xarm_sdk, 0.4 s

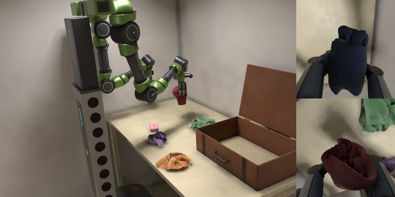R 516 -13 202, 0 0 -100, -38 -92 0, 15, tips 0 -16 145, 12 16 146, -12 16 146. L 414 273 192, 5 0 -100, 22 98 1, 17, tips 0 17 145, 12 -18 147, -12 -17 147. Base. Camera -457 -1692 815, 38 87 -31, 90 -42 -9
right.set_servo_cartesian([515.7, -12.9, 201.7, -179.9, 0.0, -22.6])
right.set_gripper_position(102)
right.move_thumb(0.0, -16.2, 144.5)
right.move_index(11.5, 15.6, 146.1)
right.move_middle(-11.5, 16.4, 145.9)
left.set_servo_cartesian([413.8, 273.5, 191.6, 179.2, 2.7, 167.5])
left.set_gripper_position(114)
left.move_thumb(0.0, 16.7, 145.2)
left.move_index(11.5, -17.8, 146.6)
left.move_middle(-11.5, -16.9, 146.6)
base.move(0.0, 0.0, 0.0)

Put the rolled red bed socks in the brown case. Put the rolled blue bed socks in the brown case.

right.set_servo_cartesian([514.6, -24.3, 207.0, -180.0, 0.1, -26.6])
right.set_gripper_position(2)
right.move_thumb(0.0, -11.9, 143.2)
right.move_index(11.5, 12.0, 144.9)
right.move_middle(-11.5, 12.3, 144.6)
left.set_servo_cartesian([420.0, 267.8, 198.8, 179.2, 2.6, 164.0])
left.set_gripper_position(15)
left.move_thumb(0.0, 11.2, 143.5)
left.move_index(11.5, -13.7, 145.2)
left.move_middle(-11.5, -11.7, 145.0)
base.move(0.2, 0.1, 0.0)
